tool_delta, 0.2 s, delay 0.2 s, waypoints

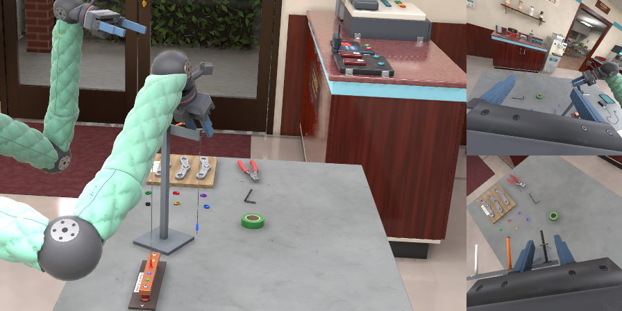R -50 579 1782, 32 81 50, 85 0 -53, 40. L -261 419 2144, 90 18 -39, -38 -9 -92, 110. Camera 1684, 2 34 94, 100 -5 0

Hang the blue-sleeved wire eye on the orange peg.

R499499503501501500472 L500500500500500500500
